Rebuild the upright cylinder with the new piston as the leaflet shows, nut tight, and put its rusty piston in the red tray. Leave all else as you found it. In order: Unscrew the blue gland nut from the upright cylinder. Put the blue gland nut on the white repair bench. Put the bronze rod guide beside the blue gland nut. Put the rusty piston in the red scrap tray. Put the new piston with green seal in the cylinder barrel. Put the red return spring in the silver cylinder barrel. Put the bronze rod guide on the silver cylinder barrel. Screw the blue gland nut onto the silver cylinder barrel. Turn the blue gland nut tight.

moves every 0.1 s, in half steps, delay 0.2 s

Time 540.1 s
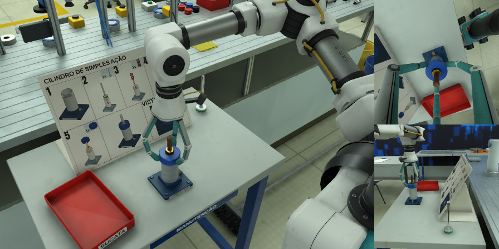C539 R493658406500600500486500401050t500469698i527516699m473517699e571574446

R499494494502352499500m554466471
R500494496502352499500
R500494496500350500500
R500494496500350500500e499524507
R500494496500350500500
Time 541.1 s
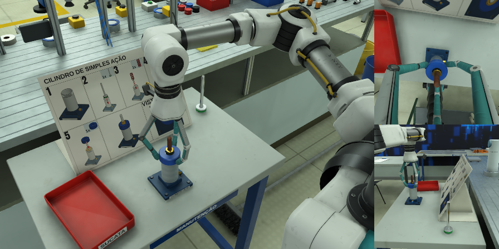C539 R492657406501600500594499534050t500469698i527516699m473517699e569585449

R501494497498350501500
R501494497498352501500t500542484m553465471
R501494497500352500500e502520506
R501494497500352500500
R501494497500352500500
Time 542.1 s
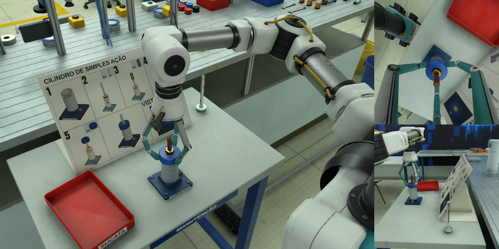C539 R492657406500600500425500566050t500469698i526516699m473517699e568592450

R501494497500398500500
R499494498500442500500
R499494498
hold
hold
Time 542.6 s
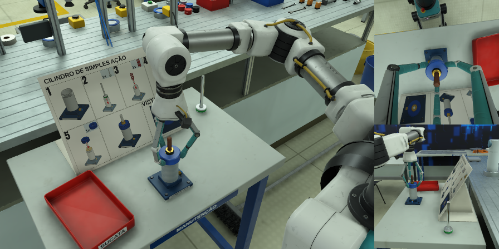C539 R493657406500600500400500498050t500469698i526516699m473517699e568595451

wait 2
Rt500522494i471483490m529481490
R499494498502502499500t500501500i500500501m500500501
Rt500499500i501500500m499500500
R501494497502510499500t500499500i501501500m499501500
R501496497500548500500t500499499i501501499m499501499
R500498496500592500500t500498500m498501500
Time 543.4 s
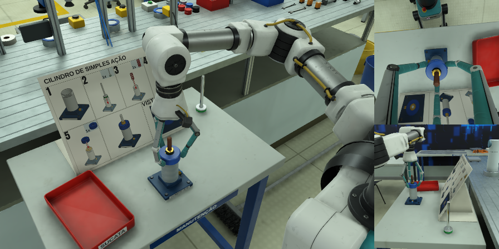C539 R492657406500600500400500496054t500466698i529517700m471518700e568595451

R500500496500624500500t500497500i501501500m497501500
R498500496500640500500t500499500i501501500m498501500e504488500
R498498496500644500500i503502500m498501500
R501498497500646500500t500499501m499500500
R501498497500646500500i502501500m499500500
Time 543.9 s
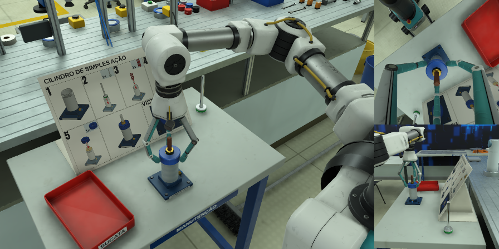C539 R492657406500600501415500553060t500463698i531518699m469519699e568593451

R501498497500648500500t500498501e509486500
R499498498501648502500m499500500
R500498496501648502500
R500498496500648500500e508480499
R501498497500648500500
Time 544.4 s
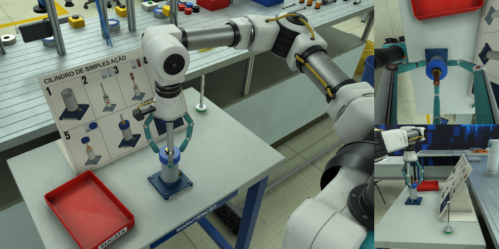C539 R492657406500600500501500600063t500462699i533520699m467520699e569590450

R499498498500648500500
R501498497500646500500
R501498497501646502500
R499498498503646501500e507478497
R498498496502648499500
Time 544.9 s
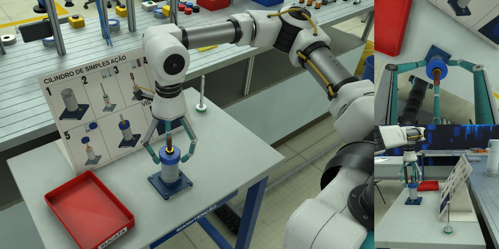C539 R493657406500600500586500551064t500462699i533519699m467519699e569586449

R500498496500648500500
R498498496500648500500e507474495
R501498497500648500500
R501498497500648500500
R500498496500648500500
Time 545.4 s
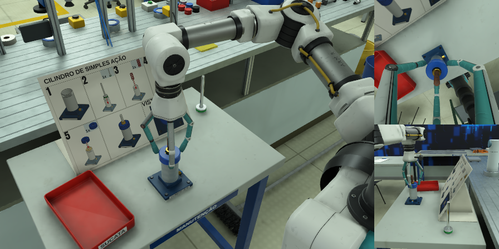C539 R493657406500600500588500453064t500462699i533519699m467519699e570581448

R499500498500646500500
R498498496501646502500e505472491
R501498497500648500500
R500498496500640500500t500502500i498498500m502498500
R501498497500604500500t500504500i496497500m504497500
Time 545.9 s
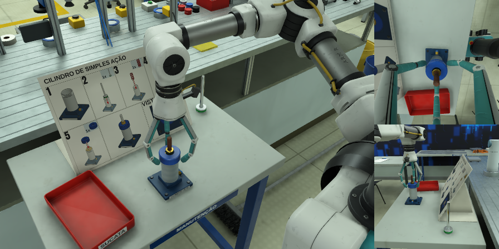C539 R493657406500600500506500400064t500462699i533519699m467519699e571576447

R499498498500560500500t500504500
R499498498500528500500t500504500i496498500m504498500
R499498498500504500500t500504500i496498500m504498500
R501498497500458500500t500500501i499500500m501499500
R501498497502412499500t500516496i479488494m521487494
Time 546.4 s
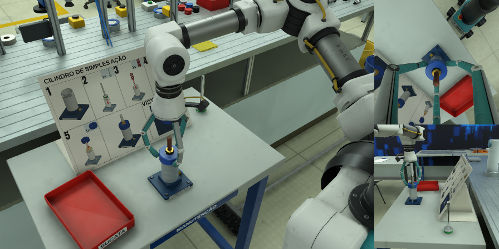C539 R493657406500600500444500417056t500466699i530517699m470517699e571572445

R501498497502376499500t500533489i459475483m541477483e500524509
R498496496500360500500t500545482i446468472m557470471
R500496496500354500500t500543483i447468472
R500496496500352500500t500542484
R499494494502352499500t500541484i447467472e498528510
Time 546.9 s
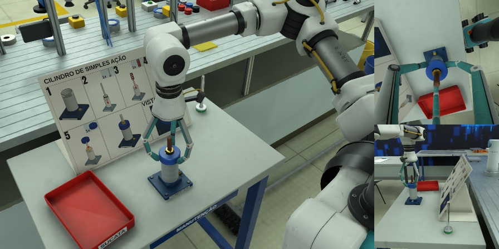C539 R493657406500600500496500400050t500469698i527516699m471515699e571576447

R501494493502352499500m556471471
R501494493502352499500
R502494495500350500500e501520506
R502494495500350500500
R503494497500350500500
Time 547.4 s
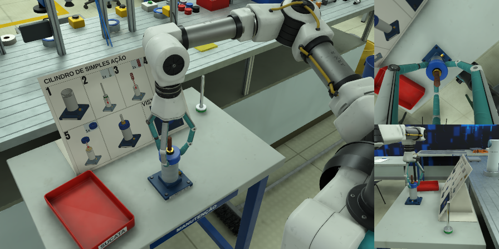C539 R492657406500600500584500445050t500470698i528516699m472515699e570581448

R503494497500352500500
R501494497500352500500i446469472m555472472
R501494497500352500500
R501494497500350500500e500518504
R501494497500350500500
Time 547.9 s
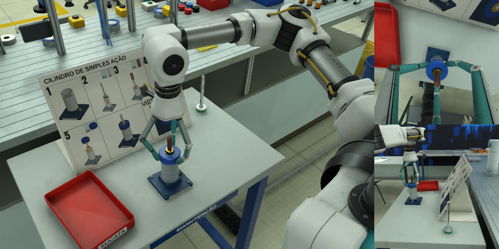C539 R492657406501600500590499544050t500470698i528516699m472516699e569586449

R502494499500350500500
R502494499500352500500
R502494499500352500500
R499494498500352500500e502516504
R499494498499352498500
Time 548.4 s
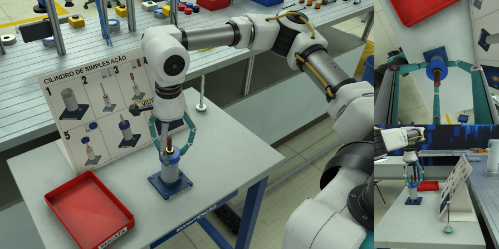C539 R492657406500600501508499600050t500470698i528516699m472516699e569590450

R499492498499350498500t500540485i445469471m556472472
R499494498499350498500
R499492498500350500500
R499492498500360500500e501510502
R498494496500398500500
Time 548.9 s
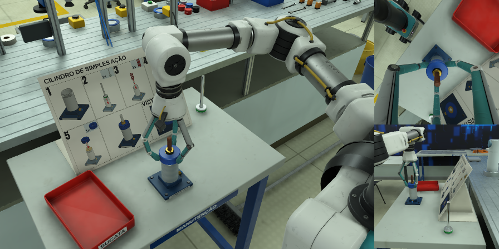C539 R493657406500600500418500558050t500470698i528516699m472516699e568593451

R498494496500442500500
hold
hold
hold
hold
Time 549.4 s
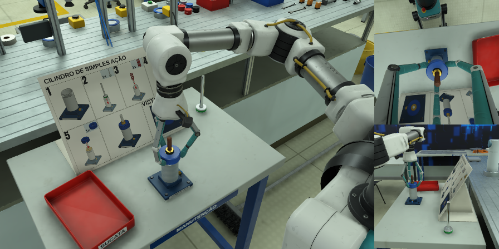C539 R493657406500600500400500497050t500470698i528516699m472516699e569595451

hold
Rt500521494i470484490m531485490
R498494496502502499500t500501500i500500501m500500501
Rt500499500i501500500m499500500
R498494496502512499500t500499500i501501500m499501500
R498496496499548498500t500499499i501501499m499501499
R498498496500592500500t500499500i501501500m499501500
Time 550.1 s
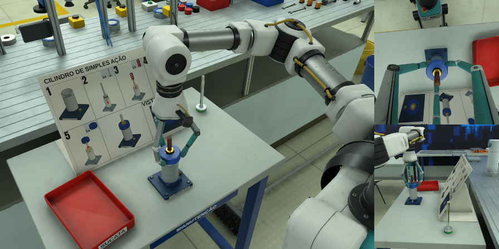C539 R493657406500600500400500496054t500468698i530517700m471517700e568595451

R500498496500624500500t500498500i502501500m498501500
R500498496500640500500e506484499
R501498497500644500500
R501496497500646500500i501501500m499501500
R501496497500646500500t500498501i501501500m499501500
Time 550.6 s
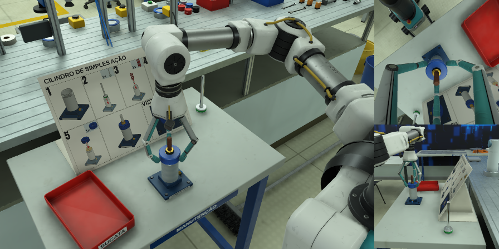C539 R492656406500600500415500553059t500465698i532518699m469518699e568593450

R501498497500648500500
R499498498501648502500t500498501m499500500
R499498498501648502500e508480499
R501498497501648502500
R501496497500648500500
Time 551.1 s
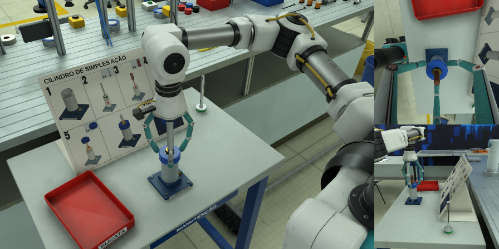C539 R493656406500600500501500600063t500462699i533519699m468519699e569590450

R498496496500648500500
R498496496500646500500
R498498496500646500500e507478497
R501498497500648500500
R501496497500648500500
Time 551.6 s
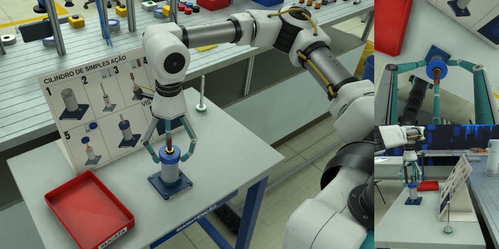C539 R492656406500600500586500551063t500462699i533519699m467519699e569586449

R501498497500648500500
R499496498502648499500
R501498497502648499500e506472493
R500498496502646499500
R500498496501640502500t500502500i498499500m502499500
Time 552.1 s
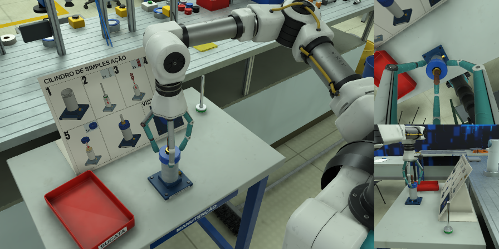C539 R492656406500600500588500453063t500462699i533519699m467519699e570581448

R499496498500602500500t500505500i496498500m504498500
R498496496500560500500
R499498498500528500500t500505500i496498500m504498500
R501498497500504500500t500499500i496498500m504498500
R501498497500458500500i500500501m499500500
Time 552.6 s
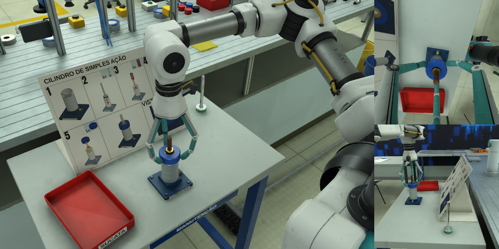C539 R493656406500600500525500403056t500465699i530517699m470517699e571577447

R501498497500412500500t500517496i480488495m519488495
R499498498500376500500t500535490i460476484m540477484e500526509
R498496496500360500500t500546482i446467470m556469471
R500496496500354500500t500544483
R500494496500352500500i447466471
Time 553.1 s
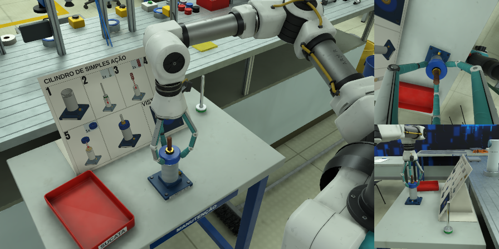C539 R492656406500600500556500417051t500468699i527517700m472516699e571579448

R500494496500352500500t500542484e501520506
R500494496500352500500m554470472
R500494496501350502500
R501494497500350500500
R501492497500350500500
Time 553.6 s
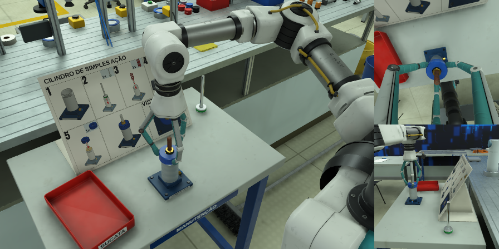C539 R492656406501600500600499504050t500469698i526518699m473516699e570583449

R501492497500352500500e500520504
R501492497500352500500i448465471m555470472e502514504
R501492497500352500500
R501492497500350500500
R501492497500350500500
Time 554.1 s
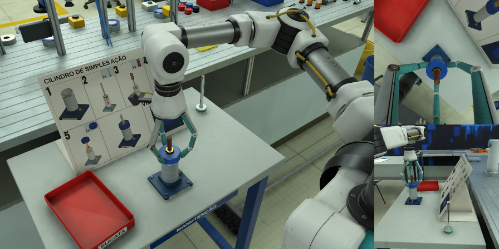C539 R492656406501600500548499588050t500469698i526518699m473516699e569588450

R501492497500350500500
R499490498499352498500e502516504
R499490498499352498500e502516504
R498490496499352498500e498510501
R500490496499350498500
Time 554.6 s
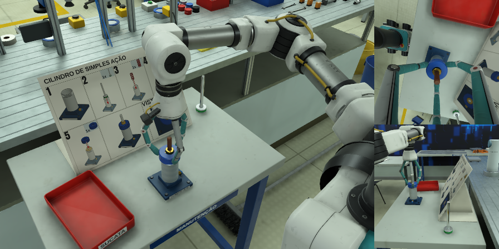C539 R493656406500600501449499586050t500469698i527517699m473516699e568592450

R500490496499358498500
R500490496500396500500
hold
hold
hold
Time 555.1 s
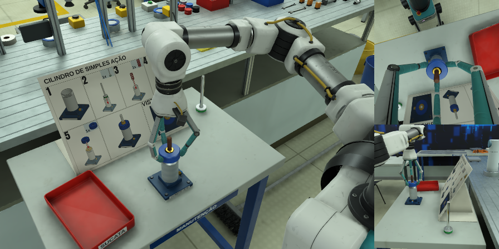C539 R493654406500600500400500506050t500469698i527517699m474517699e568594451

hold
hold
R498468496500506500500
R498436496500514500500
R498406496500522500500
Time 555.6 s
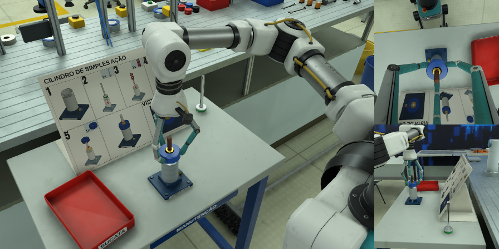C539 R493655406500600500400500496050t500469698i527517699m474517699e568594451

R502394499500528500500
R511402515500532500500
R524418535502534499500e536458502
R542452567500536500500e561478515
R556486589500538500500e587500525
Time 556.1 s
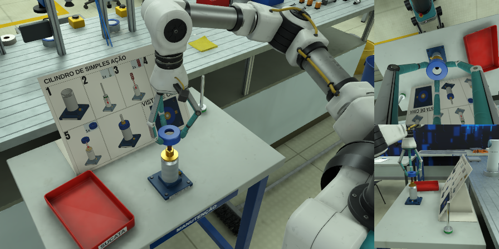C539 R493637407500600500401500513050t500469698i527517699m474517699e568587449

R562524602500540500500
R561552600500540500500
R550582581501542497500
R539604559502540499500
R521624534502540499500
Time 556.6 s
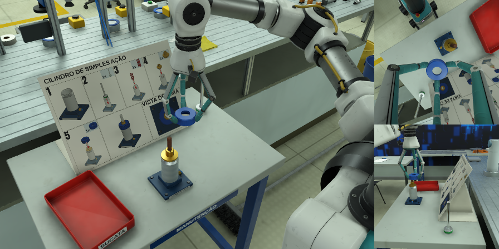C539 R504639426500600500408500539050t500469698i527517699m474517699e583587453

R512632517502540499500
R504636505500538500500e524560509
R502634499500536500500e516556506
R501616497500534500500
R503594497500534500500
